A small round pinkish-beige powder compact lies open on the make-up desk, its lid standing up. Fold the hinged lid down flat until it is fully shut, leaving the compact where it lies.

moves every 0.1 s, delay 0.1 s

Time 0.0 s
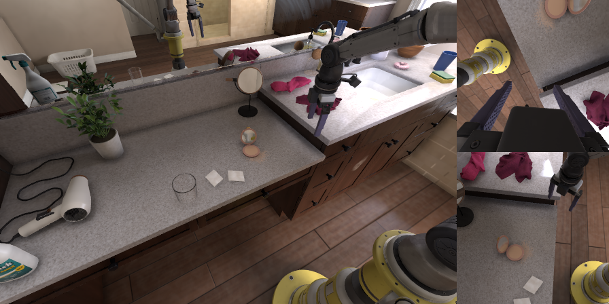C545 R577612386508599507502493600080e597518321

hold
R496501503501501503500
R490503509501504507500
R485506514502506510500
R481508517503507513480
R478511520503508515500
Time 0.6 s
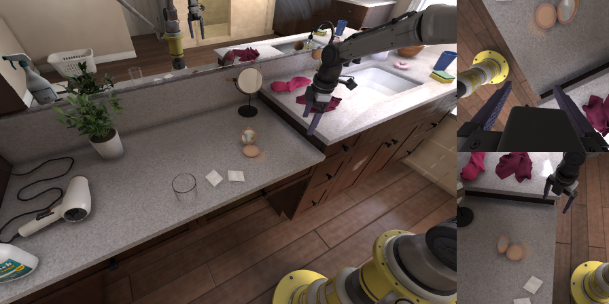C545 R570614392494599510512491599079e598520324

R477512523503508515461
R476514525503508515500
R475516525503508515470
R474517524503508515500
R474518524504508515474
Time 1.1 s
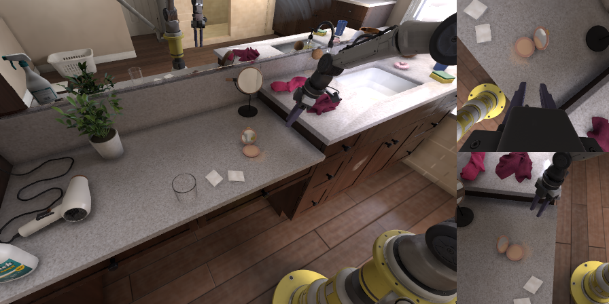C545 R558622404471594517528491596020e597525332

R475518524504509515500
R476518523503509515500
R478517522503508515500
R479515520504508515500
R482513517504507514500
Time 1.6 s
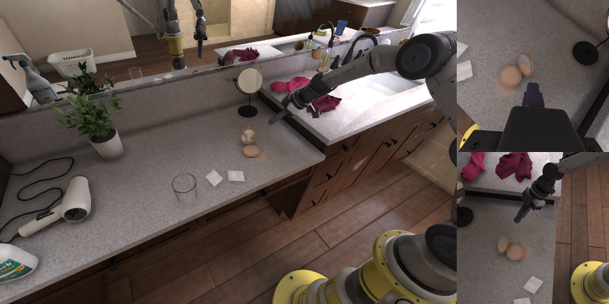C545 R545632417449581529545496589000e595536342

R485511514503506511500
R490507509502504507500
R495503503
hold
hold
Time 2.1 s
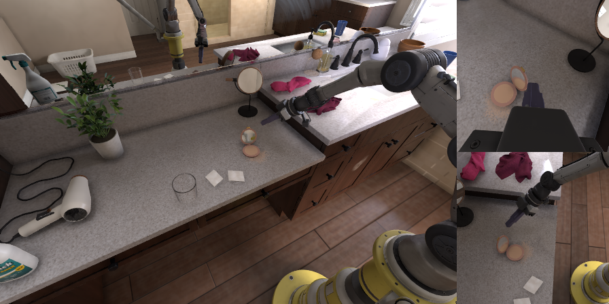C545 R539636422441572536552500585000e594545345

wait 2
R493505505
R486511512
R481517518
R478520522
R474523522500501501500
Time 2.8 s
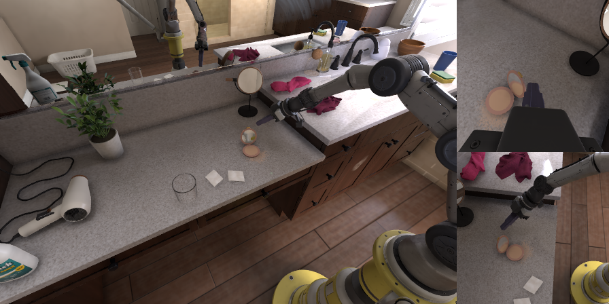C545 R533642428441572536552500585000e588554352

R473524520
R476521512
R480515504
R488505498
R495498493
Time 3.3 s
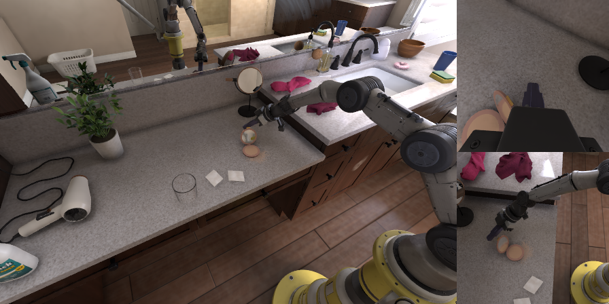C545 R521652435441572536553500585000e582565357

R501493490
R503491488
R504490486
R505491485
R505492484
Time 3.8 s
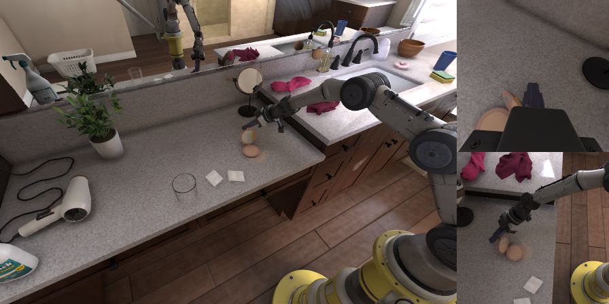C545 R521648429441572537553500585000e582560353

R505493482
R506495480
R506497478
R506501476
R505505475
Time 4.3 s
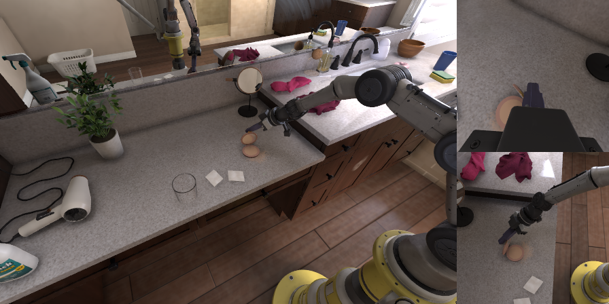C545 R524645419441572537553500585000e584553345

R504510477
R504513480e501502491
R503515483
R502516487
R501516491
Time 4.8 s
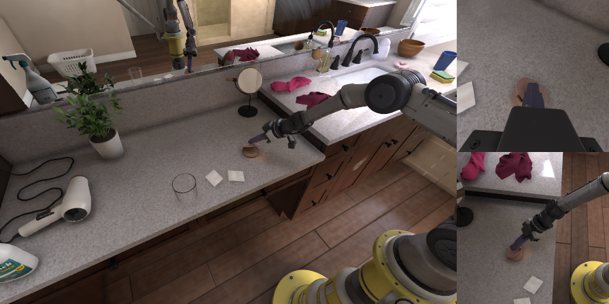C545 R526651407441572537553500585000e586553338

R501515494
R501511497
R500508498
R500505499
hold
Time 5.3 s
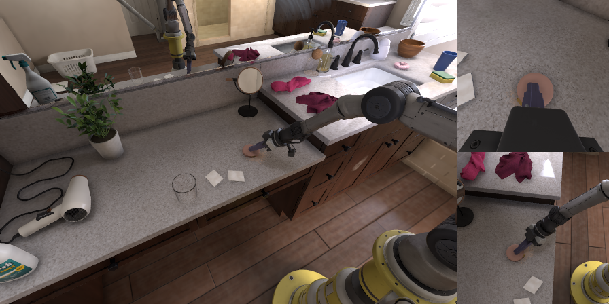C545 R527657404441572537553500585000e586558337

hold
R501495498
R503486497
R506475497
R511471494500500500540
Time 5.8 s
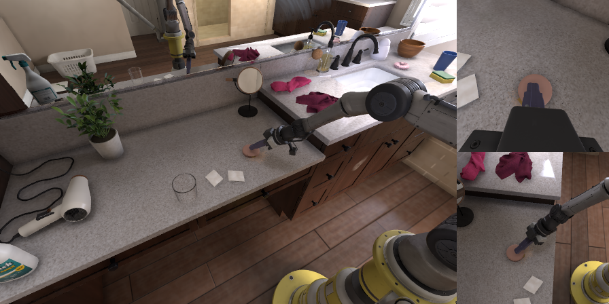C545 R528653403441572537553500585000e586555336

R515467491500499500540
R519468489500499499540
R520470488500500500540
R519474488499500500540
R516480490499500500538
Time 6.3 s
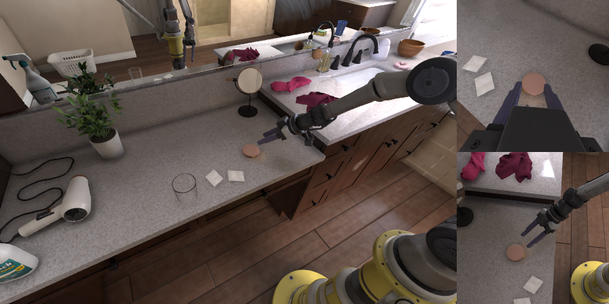C545 R537636397441572537552500585050e594540328

R512486492
R507492496
hold
hold
hold
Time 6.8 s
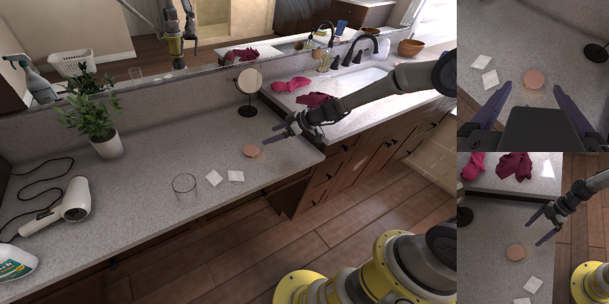C545 R541630395441572536552500585080e598534323

hold
hold
hold
hold
hold
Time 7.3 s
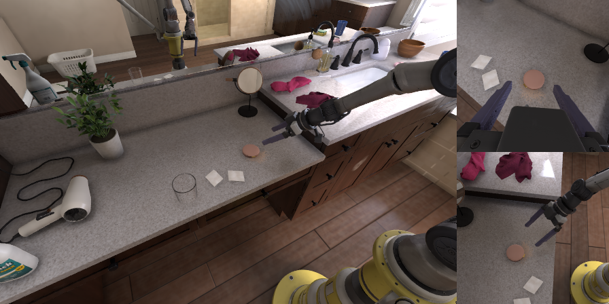C545 R541630395441572536552500585080e597534323

hold
hold
hold
hold
hold
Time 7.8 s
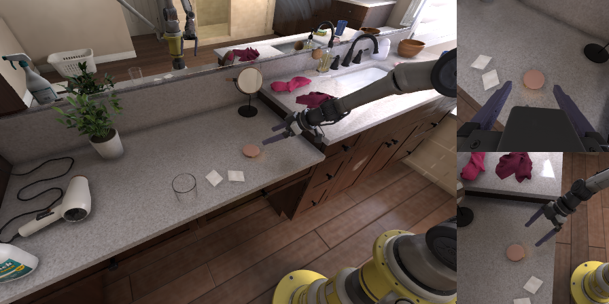C545 R541630395441572536552500585080e597534323

done
